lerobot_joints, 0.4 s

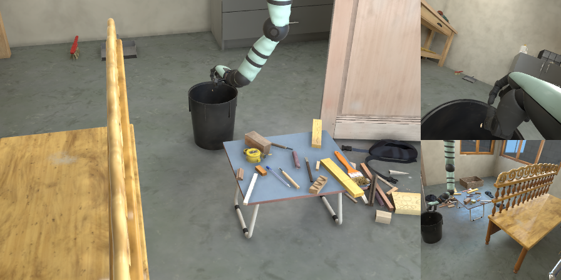R joints 30 -5 42 49 16 56, 168 -337 329, 27 -54 -80, -10 -84 53, 0, tips 15 35 108, 21 54 109, 5 45 64, -12 42 58, -28 39 52. Torso joints 20. Base. Camera 686 1638 1330, -21 -81 -55, -97 26 -2
{"j1.pos": 30.2, "j2.pos": -4.5, "j3.pos": 42.5, "j4.pos": 49.4, "j5.pos": 16.4, "j6.pos": 56.4, "grip.pos": 0, "thumb_x.pos": 15.2, "thumb_y.pos": 35.1, "thumb_z.pos": 107.7, "index_x.pos": 21.5, "index_y.pos": 53.9, "index_z.pos": 108.9, "middle_x.pos": 5.0, "middle_y.pos": 44.8, "middle_z.pos": 64.4, "ring_x.pos": -11.6, "ring_y.pos": 41.9, "ring_z.pos": 57.8, "little_x.pos": -27.6, "little_y.pos": 39.4, "little_z.pos": 51.7, "t1.pos": 19.7, "forward.pos": 0.0, "left.pos": 0.0, "turn_left.pos": 0.0}

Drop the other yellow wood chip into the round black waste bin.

{"j1.pos": 30.2, "j2.pos": -4.5, "j3.pos": 42.5, "j4.pos": 49.3, "j5.pos": 16.4, "j6.pos": 56.4, "grip.pos": 5, "thumb_x.pos": 15.2, "thumb_y.pos": 32.1, "thumb_z.pos": 107.7, "index_x.pos": 21.7, "index_y.pos": 60.2, "index_z.pos": 109.4, "middle_x.pos": 5.0, "middle_y.pos": 43.6, "middle_z.pos": 72.5, "ring_x.pos": -11.5, "ring_y.pos": 40.3, "ring_z.pos": 64.8, "little_x.pos": -27.5, "little_y.pos": 37.7, "little_z.pos": 56.9, "t1.pos": 19.7, "forward.pos": 0.0, "left.pos": 0.0, "turn_left.pos": 0.0}
